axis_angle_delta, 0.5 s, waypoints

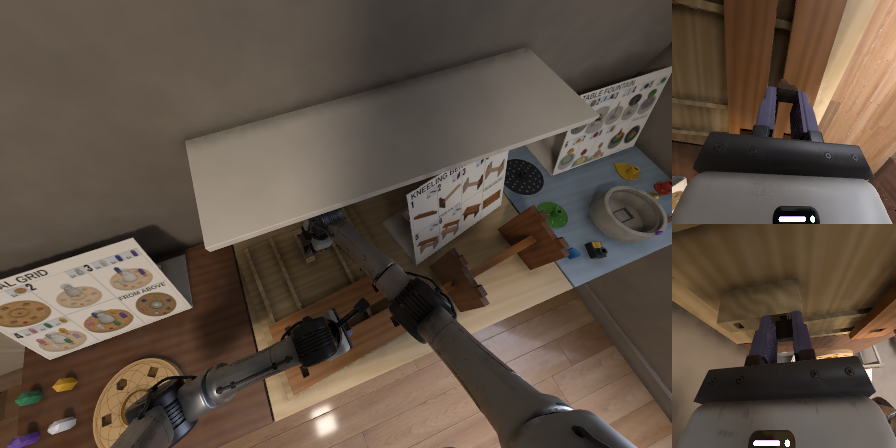R 505 52 87, -14 33 -93, -93 -37 1, 21. L 247 -21 172, 13 -34 -93, -93 -37 0, 21. Base. Head -5 66. Camera 219 -5 890, 41 -4 -91, -9 -100 0

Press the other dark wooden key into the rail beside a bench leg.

right position: -0.9 -3.4 6.4; rotation: 0.63 -0.64 -0.45 1.3; gripper: 0.0
left position: -0.8 1.5 2.0; rotation: 0.99 -0.13 0.02 0.4; gripper: 0.0
base: 0.0 0.0 0.0
